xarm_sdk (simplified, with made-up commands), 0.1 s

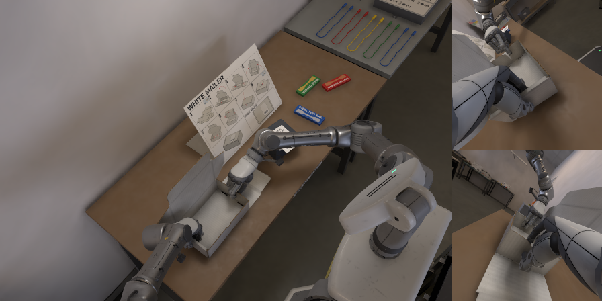R 551 -120 48, 4 45 -89, 14 88 45, 2, tips 18 38 122, 20 65 124, 7 47 71, -11 46 62. L 574 109 37, 1 5 -100, 7 100 5, 5, tips 17 -38 134, 24 -60 134, 6 -59 133, -11 -47 59. Base. Camera 96 428 1376, 37 -43 -82, -81 -58 -7
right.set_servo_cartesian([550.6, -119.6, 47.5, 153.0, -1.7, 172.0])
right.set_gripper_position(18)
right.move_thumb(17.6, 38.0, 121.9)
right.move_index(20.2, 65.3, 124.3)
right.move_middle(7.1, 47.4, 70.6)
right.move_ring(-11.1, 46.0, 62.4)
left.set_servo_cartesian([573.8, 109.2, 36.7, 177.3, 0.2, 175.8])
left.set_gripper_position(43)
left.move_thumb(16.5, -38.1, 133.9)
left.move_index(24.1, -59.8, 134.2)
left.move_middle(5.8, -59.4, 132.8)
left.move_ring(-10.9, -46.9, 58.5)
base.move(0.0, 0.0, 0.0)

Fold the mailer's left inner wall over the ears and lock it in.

right.set_servo_cartesian([546.8, -131.3, 72.9, 157.2, -0.8, 173.0])
right.set_gripper_position(55)
right.move_thumb(16.6, 33.0, 121.9)
right.move_index(18.2, 68.4, 123.3)
right.move_middle(7.1, 47.4, 77.6)
right.move_ring(-11.1, 45.0, 68.4)
left.set_servo_cartesian([573.0, 108.5, 36.8, 180.2, -0.5, 175.8])
left.set_gripper_position(45)
left.move_thumb(16.8, -38.5, 133.5)
left.move_index(23.5, -60.4, 134.0)
left.move_middle(6.1, -60.0, 132.5)
left.move_ring(-10.9, -45.9, 58.5)
